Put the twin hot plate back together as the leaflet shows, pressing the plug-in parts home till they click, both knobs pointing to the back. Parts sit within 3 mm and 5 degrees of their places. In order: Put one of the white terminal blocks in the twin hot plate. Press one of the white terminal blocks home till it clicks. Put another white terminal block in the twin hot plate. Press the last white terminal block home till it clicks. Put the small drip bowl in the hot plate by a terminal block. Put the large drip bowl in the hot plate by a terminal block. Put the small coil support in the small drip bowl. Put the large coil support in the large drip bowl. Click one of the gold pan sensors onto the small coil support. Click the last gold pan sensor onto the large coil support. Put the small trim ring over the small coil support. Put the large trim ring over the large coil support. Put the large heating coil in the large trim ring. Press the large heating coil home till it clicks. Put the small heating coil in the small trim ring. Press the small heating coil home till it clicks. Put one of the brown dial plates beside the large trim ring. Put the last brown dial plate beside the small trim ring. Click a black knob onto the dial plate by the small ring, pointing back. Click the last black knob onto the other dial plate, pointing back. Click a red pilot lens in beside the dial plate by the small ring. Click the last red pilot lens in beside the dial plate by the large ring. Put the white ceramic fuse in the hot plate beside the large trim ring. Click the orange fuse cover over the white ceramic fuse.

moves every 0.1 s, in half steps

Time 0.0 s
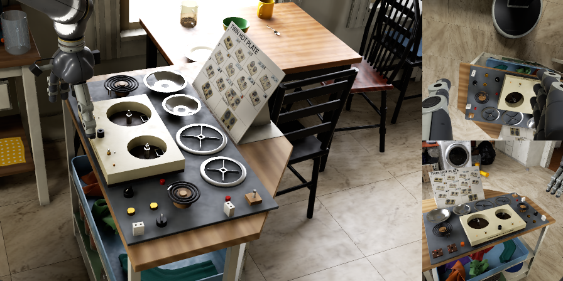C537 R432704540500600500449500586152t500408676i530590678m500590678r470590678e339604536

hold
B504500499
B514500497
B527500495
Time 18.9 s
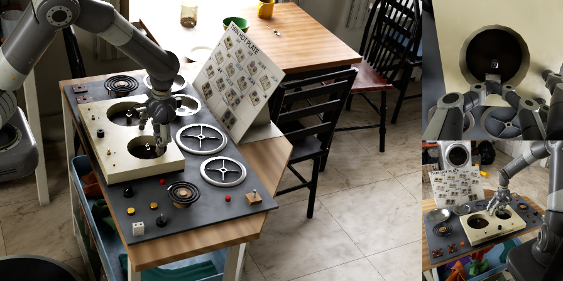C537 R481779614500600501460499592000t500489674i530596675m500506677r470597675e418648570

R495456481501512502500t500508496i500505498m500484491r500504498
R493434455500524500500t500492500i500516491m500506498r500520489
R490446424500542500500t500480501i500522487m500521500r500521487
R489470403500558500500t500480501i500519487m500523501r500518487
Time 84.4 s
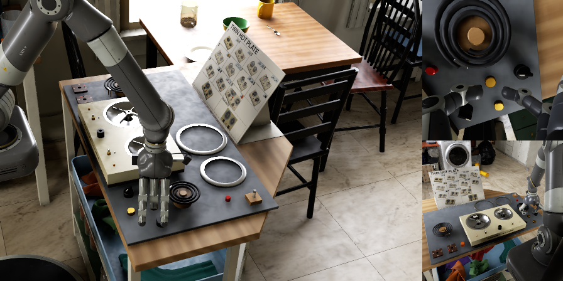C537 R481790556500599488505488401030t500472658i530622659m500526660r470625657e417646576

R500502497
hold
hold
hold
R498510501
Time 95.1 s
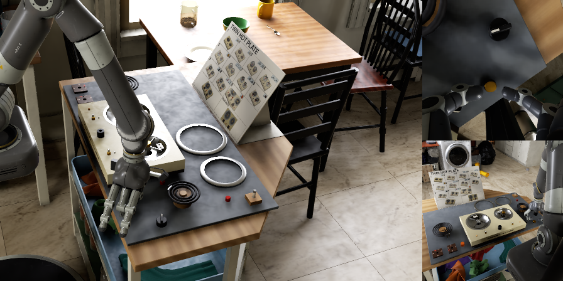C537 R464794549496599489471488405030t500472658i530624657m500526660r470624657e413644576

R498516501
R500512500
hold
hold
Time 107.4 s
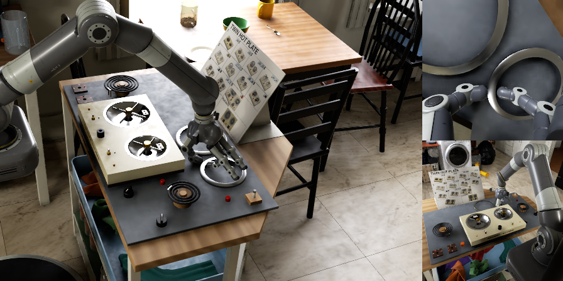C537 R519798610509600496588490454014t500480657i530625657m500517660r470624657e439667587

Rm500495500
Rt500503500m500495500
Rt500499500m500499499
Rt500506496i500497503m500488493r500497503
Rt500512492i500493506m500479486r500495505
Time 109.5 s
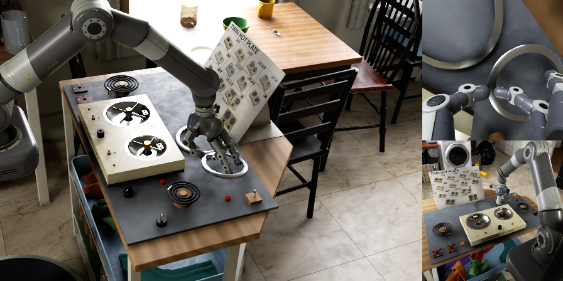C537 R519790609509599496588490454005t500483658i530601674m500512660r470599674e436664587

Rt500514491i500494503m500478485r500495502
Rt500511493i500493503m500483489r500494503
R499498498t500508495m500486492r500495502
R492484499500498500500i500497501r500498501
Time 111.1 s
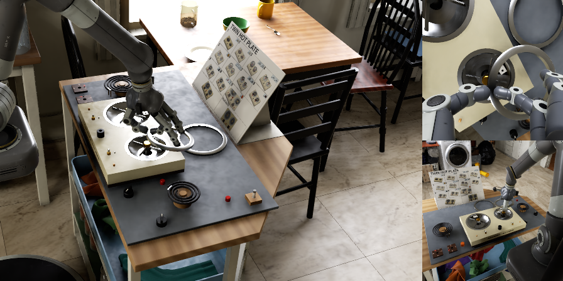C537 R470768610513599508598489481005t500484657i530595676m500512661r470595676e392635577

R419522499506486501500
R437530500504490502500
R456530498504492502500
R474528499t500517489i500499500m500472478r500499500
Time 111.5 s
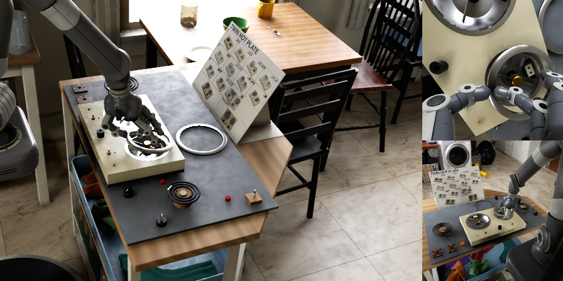C537 R456774610512599512599489490005t500484657i530595676m500512661r470595676e384634576

R487522500501498502500t500514492i500498501m500476483r500498501
R496512501t500511494i500496501m500481487r500496501
Rt500508495i500497501m500485490r500497501
Ri500499500r500500501
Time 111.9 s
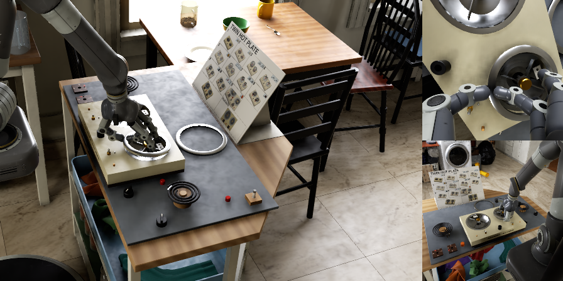C537 R454777610511599513599490491005t500484658i530591678m500512661r470591677e386634576

Ri500502499r500502499
hold
R500502500505500496500t500505497i500502499m500489493r500501499
R499502498510500493500t500504497m500492494
R498502497513500490500t500502498m500494495
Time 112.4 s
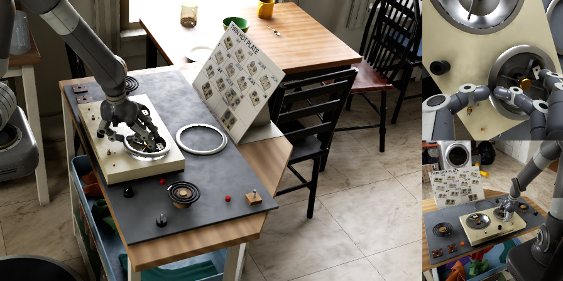C537 R454777610514598516599488490005t500483658i530593676m500512661r470593677e385634576

R499502498514500489500t500502499i500502500m500495496r500502499
R500504497511500492500t500501500i500505498m500496497r500505498
R500504497i500508496m500497498r500509496
R500504497i500510495r500510495
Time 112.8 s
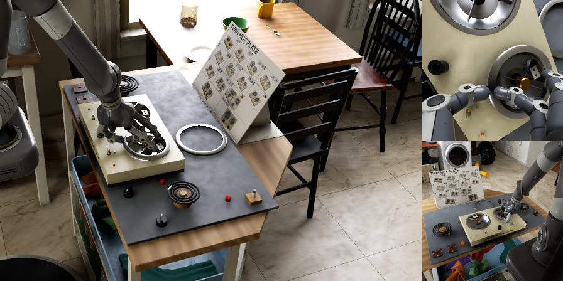C537 R454778609519595524598483489006t500483657i530598675m500512660r470598675e384634575

R500504500i500509495r500509495
R500506500i500507496r500507496
R500508500
R500508500t500501500i500504498r500504498
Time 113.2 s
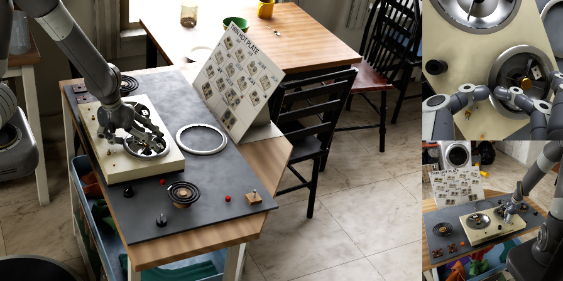C537 R454779609519595524598483489006t500483658i530607669m500512660r470607669e385634574

R500508500i500503498m500498498r500503498
R500506500i500503498r500503498
R500506500i500503498r500503498
hold
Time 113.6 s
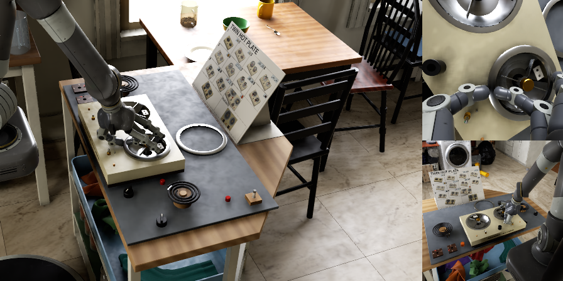C537 R454781609519595524598483489006t500483658i530611667m500512660r470611667e387634574

Rt500500499i500502499r500502499
Ri500502499m500499499r500502499
Rr500502499
Rt500501500i500501499m500498500
Rm500499500
Rt500500501i500499500m500501500r500499501
Rt500498500m500502500
R500502500t500496500m500504500
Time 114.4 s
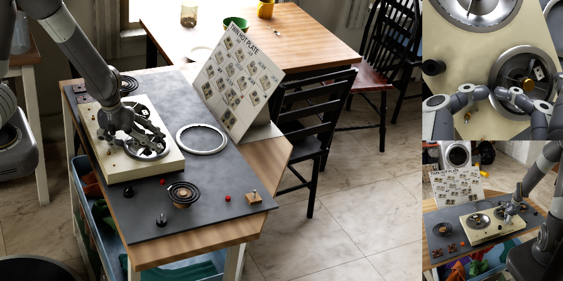C537 R454781609519595524598483489007t500482658i530613666m500512660r470614666e387634574

Rt500495500m500505500
Ri500506496m500506500r500505496
Rt500498500i500507495r500507494
Ri500508494m500503500r500508493
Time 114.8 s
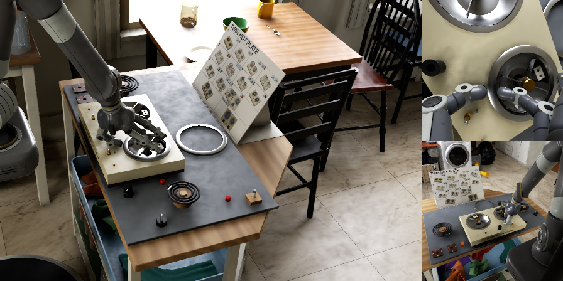C537 R454781609519595524598483489017t500478658i530617663m500518660r470618663e388634574

Ri500506495r500506494
Ri500505496r500504496
R501488502t500499500m500502500r500503498
R502468503500502500500
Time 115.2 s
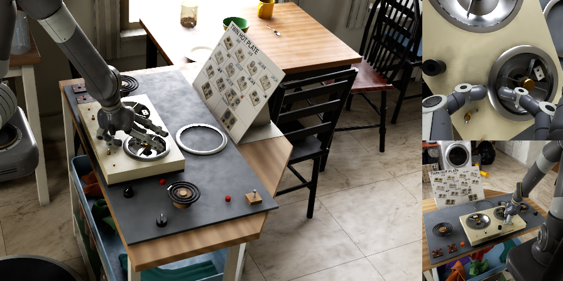C537 R454780609519595524598483489019t500478658i530624657m500520660r470624657e387634574

R515458516497506500500t500499500
R532458536494510502500
R548466549494516505500
R555480556491518504500
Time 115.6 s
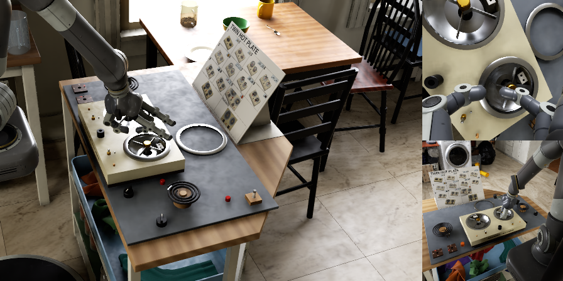C537 R461772616519596519597484482021t500477658i530625657m500521660r470625657e384634577

R556490560491520504500
R562496568491522504500
R568500574489524506500
R572506576489524506500e586538547
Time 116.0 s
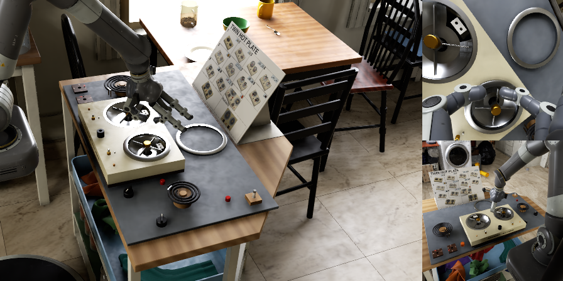C537 R474770630517598508594487467022t500477658i530625657m500521660r470624657e399638584

R574512577490524507500
R572518576492524506500
R568526574492524506500
R556544560494518505500
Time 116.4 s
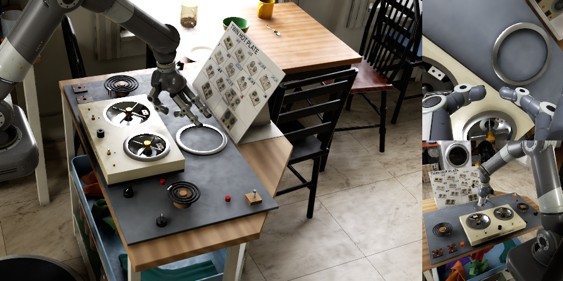C537 R490774647511599498586489451022t500477658i530625657m500521660r470624657e418650597

R543564543495514504500
R530564530498510501500
R523554523497506500500
R514540515499504498500
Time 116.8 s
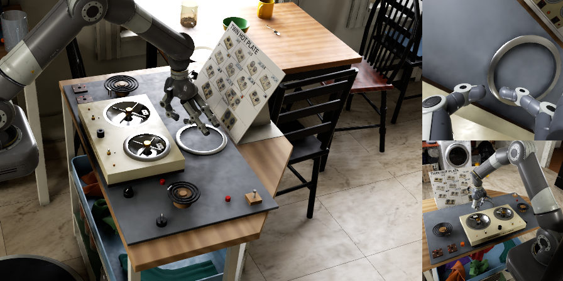C537 R498787655508599494582490444022t500477658i530625657m500521660r470624657e429663607

R507530510500502500500
R504516502
R503504500502500499500
hold
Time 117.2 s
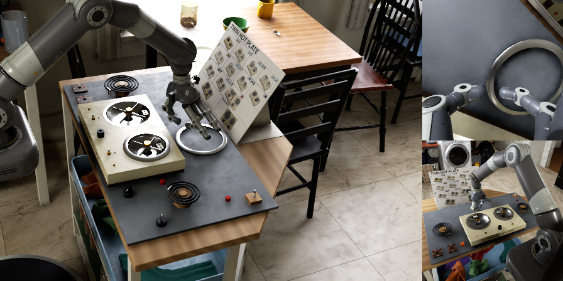C537 R499792656508599494582490443022t500477658i530625657m500521660r470624657e431666609

hold
R500508500
R499518498
R497524500
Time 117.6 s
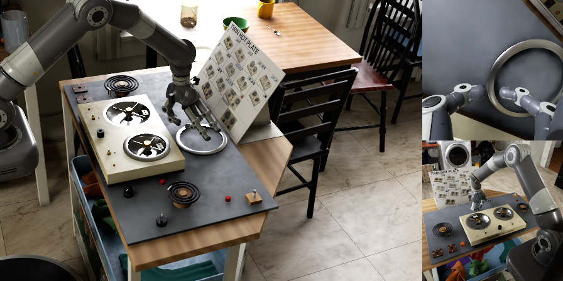C537 R499793656508599494582490443022t500477658i530625657m500521660r470624657e431667609

R498522501
R500516500
R500512500
hold
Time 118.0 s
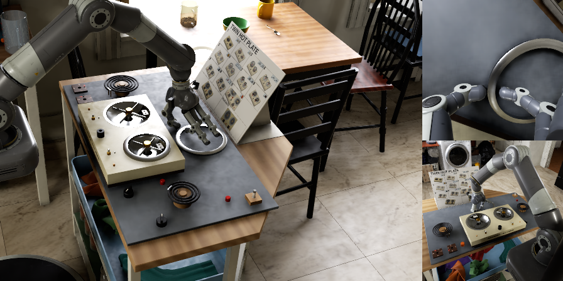C537 R499797656508599494582490443022t500477658i530625657m500521660r470624657e432668610

hold
Rt500504501m500496500
Rt500505501m500495500
Rm500495500
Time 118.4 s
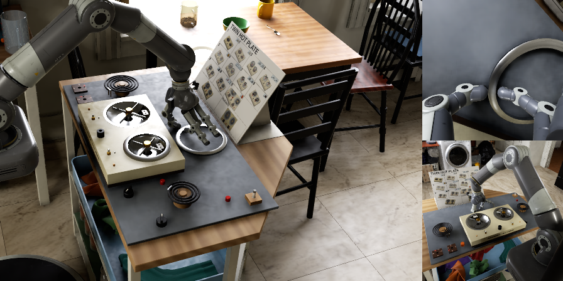C537 R499797656508599494582490443014t500480658i530625657m500518660r470624657e432668610

Rt500504500m500495500
Rt500503500m500495500
Rt500503500m500495500
Rt500501500m500501500
Rt500501498i500498502m500495497r500499501
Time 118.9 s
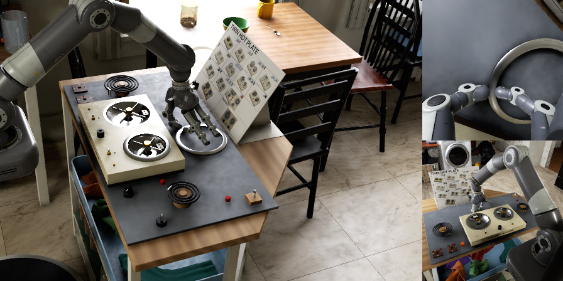C537 R499797656508599494582490443008t500483658i530625657m500514660r470624657e432668610

Rt500503498i500496503m500494497r500498502
Rr500497502
Ri500497502
Ri500497502r500498501
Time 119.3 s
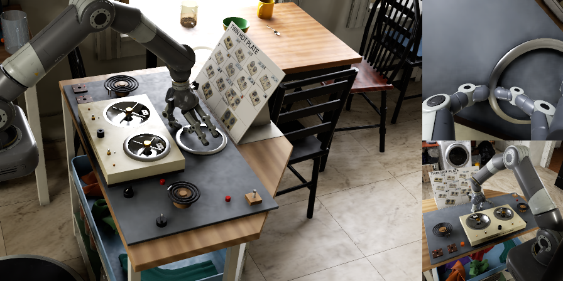C537 R499798656508599494582490443007t500483658i530620661m500513660r470621660e432669610

Rr500497503
Ri500498502
R500500500
R500494500r500501499
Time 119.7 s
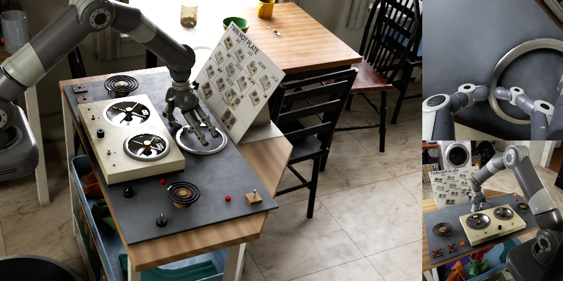C537 R499797656508599494582490443007t500483658i530618663m500513660r470619662e432669610

R500488500
R500476500
R500466500
R500468500t500504498i500499501m500494497r500502498
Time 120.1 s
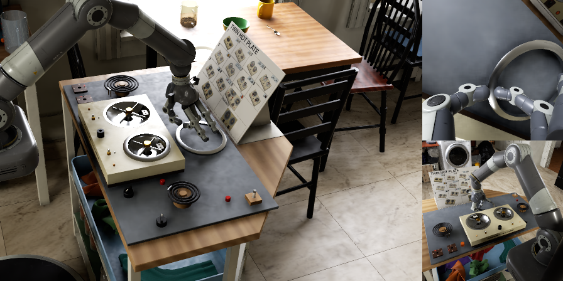C537 R499792656509599494582490443006t500484657i530618663m500512660r470618663e431666609

R500480500i500498501m500493496
Rt500504498i500497502m500492496r500502499
Rt500505498m500491495
Ri500498501m500490495r500502498
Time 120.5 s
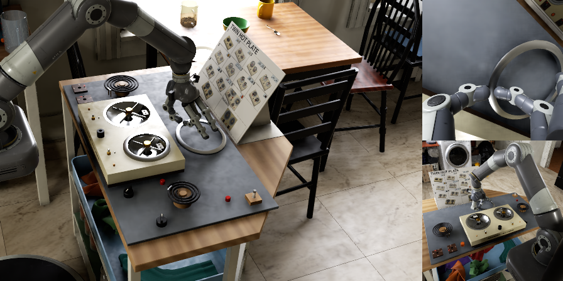C537 R499790656508599494582490443005t500484657i530615665m500512660r470618663e430665609

Rt500506497i500498501m500489494r500499501
R500496500t500507497i500498501m500488493r500496503
R494480499
R487462502t500508496i500499501m500486492r500499501e485480486
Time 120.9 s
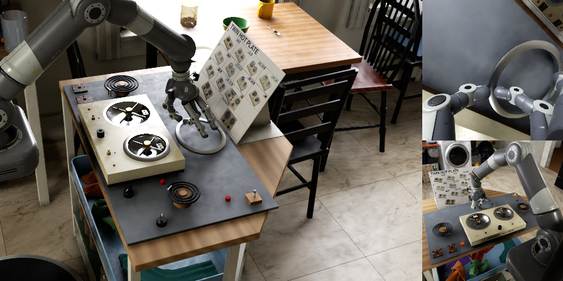C537 R498787656509599494582490443005t500485657i530612666m500513661r470615665e429664608

R474440505i500499501m500485491r500498501
R464428505499502498500i500498502m500484489r500499501
R447426513i500498502m500482488
R431438515496502498500t500507497i500498502m500481487r500499501
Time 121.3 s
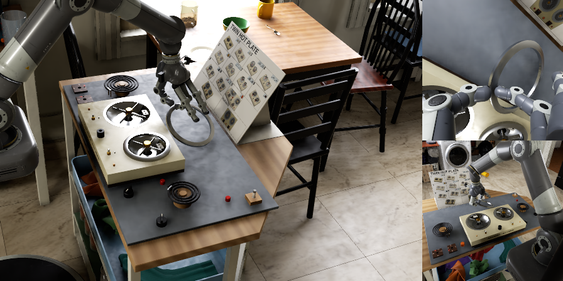C537 R488772658510599494581489442004t500486656i530611668m500514662r470615666e420655605

R416456519496502498500i500498501m500480486r500501499
R405472520496502498500
R400486521496504498500t500508497i500499501m500479484r500501499
R400494521496504498500i500498501m500478484
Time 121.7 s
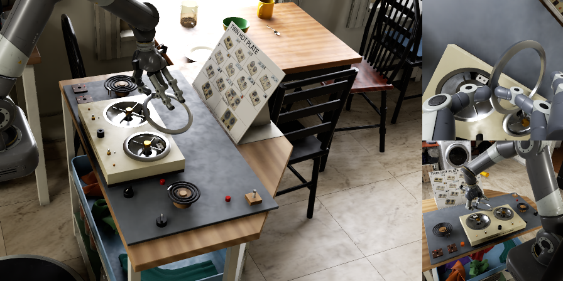C537 R467767662512599491579485441004t500486656i530609669m500513662r470612668e406647605

R400500521496502498500
R400506521498502497500t500509496m500477482r500503498
R407518520498502497500t500510496i500498501m500476482
R418526517496502498500t500510495m500475481r500502498
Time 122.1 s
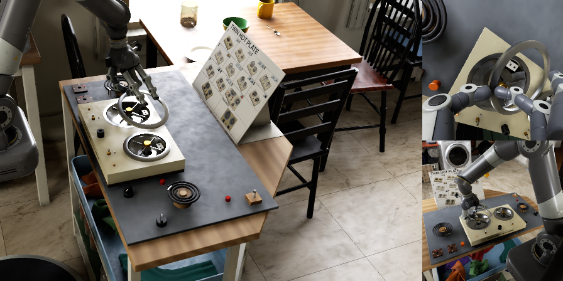C537 R446770667515598489578482440005t500485657i530606670m500513662r470613667e396643606

R434528515
R449526509t500511494i500498501m500474479
R466522505500502500500t500512494i500497502r500495503
R481518505t500513493m500473478r500493505
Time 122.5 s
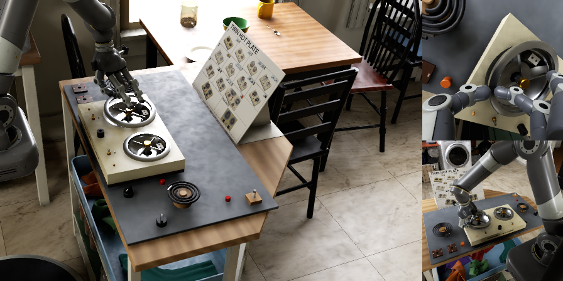C537 R436775669515598488577480439005t500485658i530604672m500513662r470610668e393643609

R491510502i500498501r500493505
hold
Rt500514492i500498501m500472477r500498501
R500500500
Rt500515491i500498501m500471475
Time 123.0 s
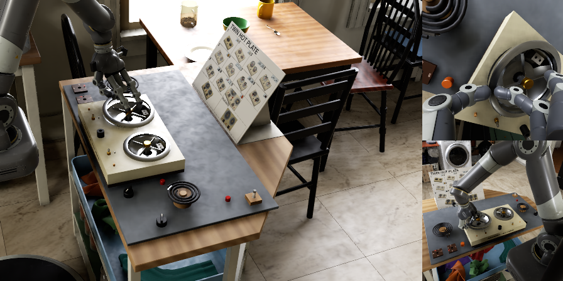C537 R436776669515598488577481439005t500485658i530601673m500513662r470605672e393643609

Ri500498501m500470475r500498501
R500502500495500494500t500514492i500496502m500472477r500496502
R498508504486500485500t500510494i500494503m500477481r500495503
R496510505485500484500t500507497i500493503m500482486r500494503e496512531
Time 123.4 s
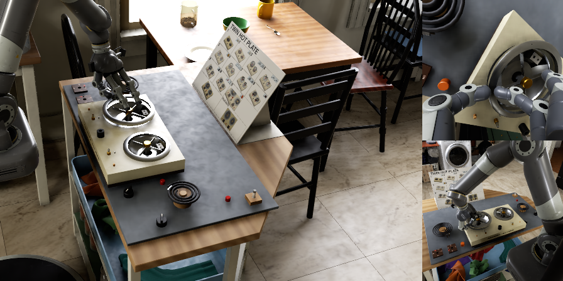C537 R435777669521596482576472441005t500485658i530596676m500512662r470601674e393644613

R498506504t500504498i500496502m500486489
R502502499t500503499m500488491
R500502497t500503498m500491494r500498501
R500504500i500501499m500493495
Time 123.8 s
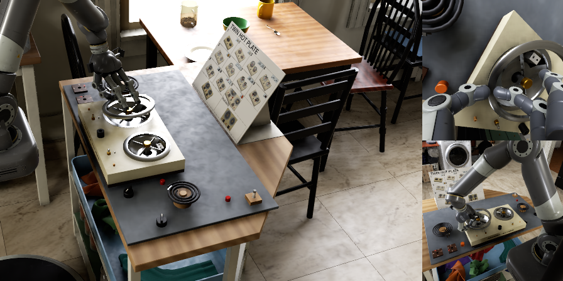C537 R436778669523595481575470441005t500483659i530594677m500512661r470597676e393645615

R500504500t500503498i500504498m500495496r500500499
R500504500t500502499i500507497m500495497r500504498
R500506500i500509496m500495497r500507496
R500506500i500509495m500497498r500509495
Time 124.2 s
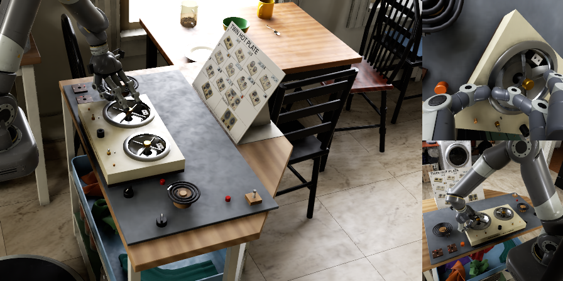C537 R436779669524595481575469441000t500485658i530602673m500508658r470601673e393646615

R500506500t500502499i500508495r500508495
R500506500t500503500i500522484m500499502r500522484
R500508500t500505500
hold
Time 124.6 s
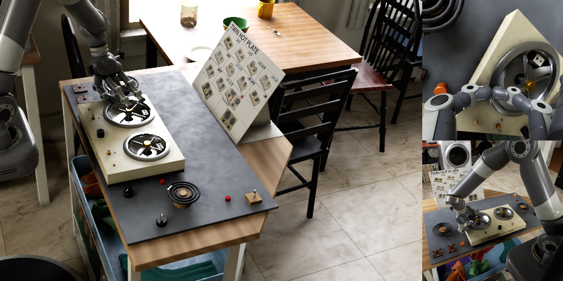C537 R436780670524595481575469441000t500488657i530622659m500508660r470622659e394646616

Rt500499501m500499500r500505496
R500504497500500500500t500499500i500498502m500497499r500498502
Ri500495504
Ri500494505r500495505
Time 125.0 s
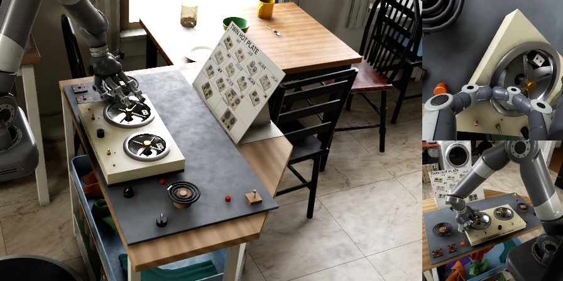C537 R436780669524595481575469441000t500488657i530621660m500508660r470622659e393646616

R500500500i500494505r500494505
Rr500494505
Rt500501500i500497503r500498502
Rt500501500r500498501
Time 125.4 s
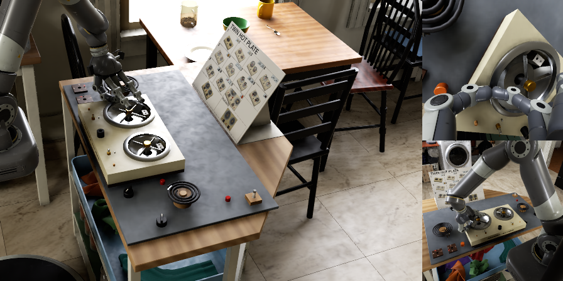C537 R436780670524595481575470441000t500488657i530617664m500508660r470617663e393646616

Ri500499501r500499500
Ri500502498
Rr500499500
R498500501r500499501
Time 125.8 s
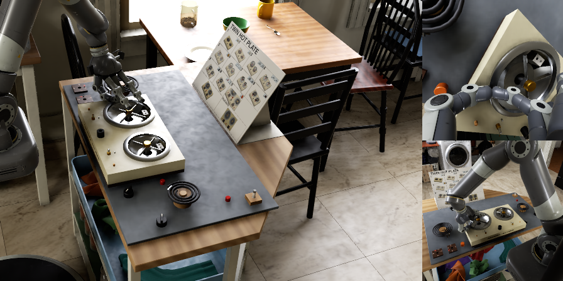C537 R436780670524595481575469441000t500488657i530618663m500508660r470615664e393646616

R498494501i500498501m500499499
R498482501
R500482500
Rm500498499r500501500
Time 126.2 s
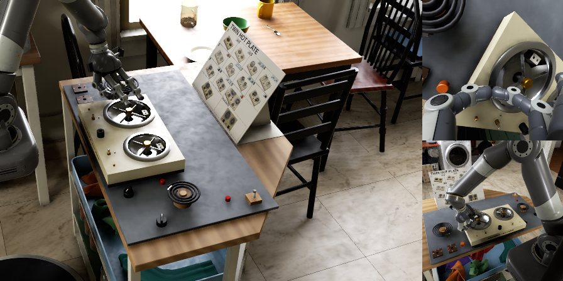C537 R435777670524595481575470441000t500487658i530615664m500508660r470615665e393645615

R500502500
R500504500
R500504500r500503497
R500506500r500503497
